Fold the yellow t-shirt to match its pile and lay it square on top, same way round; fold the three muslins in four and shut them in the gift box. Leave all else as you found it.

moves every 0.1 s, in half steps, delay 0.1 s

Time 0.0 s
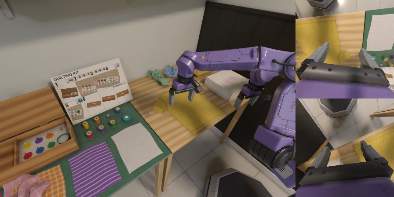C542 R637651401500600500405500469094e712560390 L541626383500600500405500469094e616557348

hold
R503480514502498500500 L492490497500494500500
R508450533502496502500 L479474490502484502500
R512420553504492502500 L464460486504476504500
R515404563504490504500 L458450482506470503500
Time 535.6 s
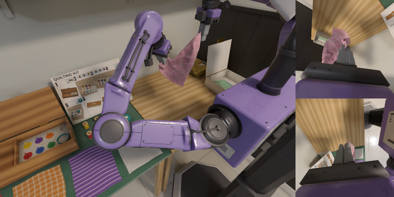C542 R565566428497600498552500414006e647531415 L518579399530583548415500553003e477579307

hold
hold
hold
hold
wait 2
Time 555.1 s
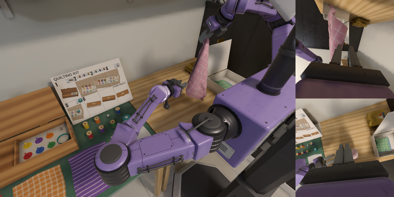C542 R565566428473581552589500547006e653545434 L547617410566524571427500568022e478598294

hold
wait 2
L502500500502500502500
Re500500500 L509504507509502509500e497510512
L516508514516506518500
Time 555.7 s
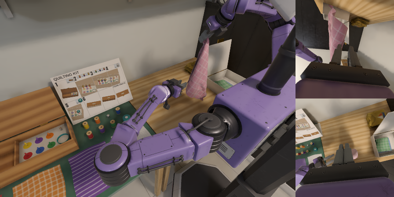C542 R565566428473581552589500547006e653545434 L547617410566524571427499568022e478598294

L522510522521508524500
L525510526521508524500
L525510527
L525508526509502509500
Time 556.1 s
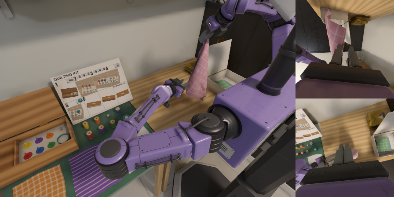C542 R565566428473581552589500547006e653545434 L551618413566524571431484570022e476600298

L523508524
L520506520
L513504513500500500500
L507502507
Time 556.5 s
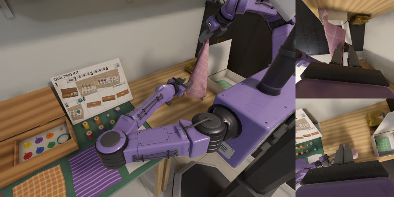C542 R565566428473581552589500547006e653545434 L554620417566524571432480570022e475600305

hold
hold
hold
hold
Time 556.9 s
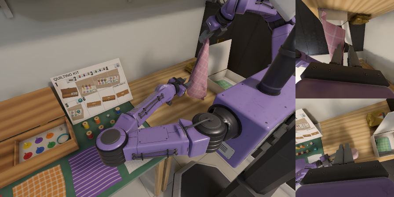C542 R565566428473581552589500547006e653545434 L555620417566524571432481570022e475599307

hold
hold
hold
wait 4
L502500498500500500494
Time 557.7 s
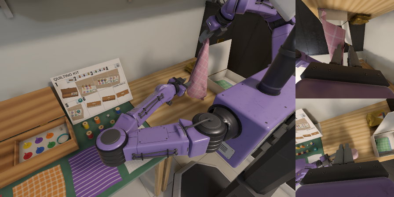C542 R565566428473581552589500547006e653545434 L555620417566524571432481570022e475599307

L504502496
hold
L502500498500500500494
hold
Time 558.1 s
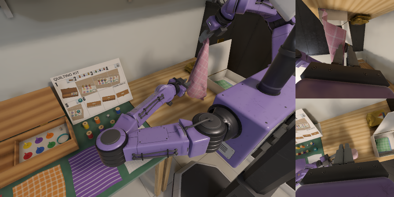C542 R565566428473581552589500547006e653545434 L555620417566524571431481570010e475599307

L500500500500500500497
hold
L500500500500500500497
hold
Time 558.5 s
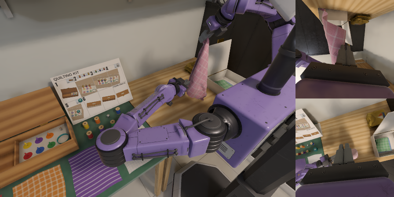C542 R565566428473581552589500547006e653545434 L555620417566524571431481570001e475599307

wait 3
R504502502 L487494495488502503504
R506506503498498500500 L475488489478506504500
R511510505 L464482486468508505500
R511510507498500498500 L462480484464508506500
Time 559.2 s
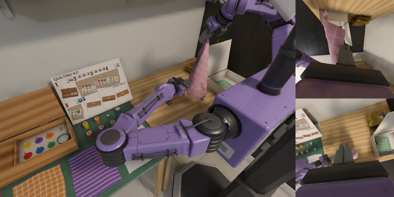C542 R565567428473581552588500547006e653545435 L553619416566528569432483572001e475598306

R511510507498500498500 L464478484464508506500
R511510509 L466476484465508508500
R511510507498500498500 L470476485469514513500
R513512507 L474474487476518521500
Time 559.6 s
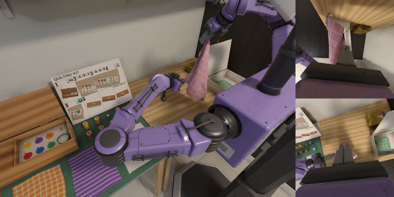C542 R567568429473582551588500547006e655546436 L548616414568542560436495576001e475595305

R513512507498500498500 L475474489481522526500
R513512509 L477474488483524528500e496480537
R513510509498500498500 L475472491485526530500e499474546
R511510509 L475472493485526530500e499474550
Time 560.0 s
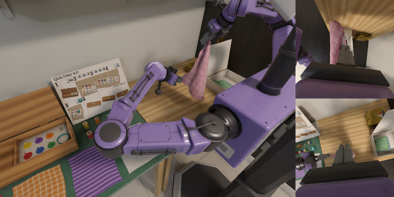C542 R569570430473582550588500547006e657547437 L543612412568557547444498583001e475591309

R511510507498500498500 L475470493485526530500
R511510507 L477472492485526530500
R511512507 L479472494485526530500
R511512507498500500500 L481470494485526530500
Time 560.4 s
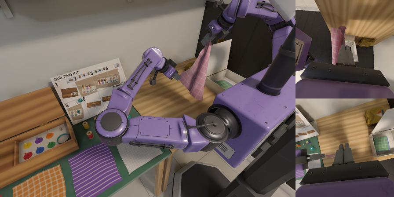C542 R570572432474583549588500547006e658549438 L540608410563571532457497590001e475586316

R511512505498500498500 L483470496485526530500
R509512505496500498500 L485470496487526530500
R509512505 L487472495489528531500
R509512505 L489472495493528531500
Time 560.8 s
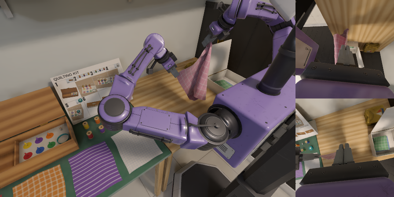C542 R572574433475584548588500547006e660550439 L537603410554582518471498596001e476580325

R509512505498500498500 L492472497497530532500
R509512505 L492472499501530532500
R509514505498500498500 L492472499503530532500
R509514505 L492470499503530532500
